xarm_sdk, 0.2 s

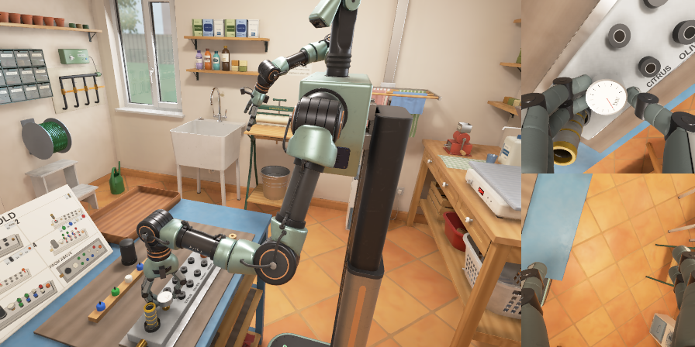R 433 -369 444, 41 -15 -90, 32 -90 29, 126, tips 0 -75 146, 12 74 147, -12 74 147. L 435 356 85, 0 -1 -100, -77 -63 0, 35, tips 0 26 145, 12 -25 147, -12 -26 147. Base. Camera 14 901 745, 25 -89 -39, -96 -28 3
right.set_servo_cartesian([433.2, -368.6, 443.8, 161.9, -18.6, 25.7])
right.set_gripper_position(850)
right.move_thumb(0.0, -74.9, 145.6)
right.move_index(11.5, 73.6, 146.7)
right.move_middle(-11.5, 73.6, 146.7)
left.set_servo_cartesian([435.2, 355.8, 84.7, 179.8, -0.3, -50.6])
left.set_gripper_position(233)
left.move_thumb(0.0, 26.2, 145.2)
left.move_index(11.5, -25.0, 146.9)
left.move_middle(-11.5, -26.0, 146.6)
base.move(0.0, 0.0, 0.0)

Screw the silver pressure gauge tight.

right.set_servo_cartesian([432.9, -368.9, 443.8, 161.9, -18.6, 25.7])
left.set_servo_cartesian([435.3, 356.1, 85.0, 179.8, -0.3, -78.6])
left.set_gripper_position(126)
left.move_thumb(0.0, 11.4, 140.3)
left.move_index(11.5, -11.6, 143.1)
left.move_middle(-11.5, -13.8, 142.7)
